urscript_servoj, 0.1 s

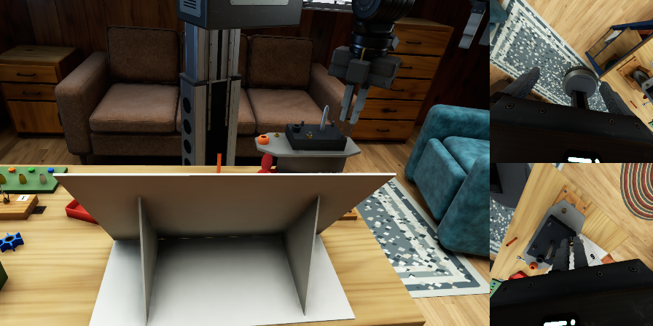R joints 111 8 -126 86 -58 23 -123, 577 -121 245, 0 0 -100, 94 34 0, 9. L joints 123 22 -129 78 -72 35 141, 607 281 369, 0 0 -100, 0 -100 0, 110. Torso joints 812. Base. Camera 899 -651 484, -64 55 -54, 60 79 8
servoj([1.9430, 0.1442, -2.2041, 1.4939, -1.0182, 0.4096, -2.1450]) # right
rq_move(233) # right
servoj([2.1490, 0.3857, -2.2599, 1.3592, -1.2492, 0.6114, 2.4569]) # left
rq_move(0) # left
set_torso([0.812])
set_base([0.000, 0.000, 0.0000])

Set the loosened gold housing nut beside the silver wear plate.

servoj([1.8909, 0.1320, -2.1222, 1.4373, -1.1041, 0.3789, -1.7313]) # right
rq_move(254) # right
servoj([2.1487, 0.3851, -2.2602, 1.3580, -1.2491, 0.6117, 2.4563]) # left
set_base([0.000, 0.000, 0.0002])
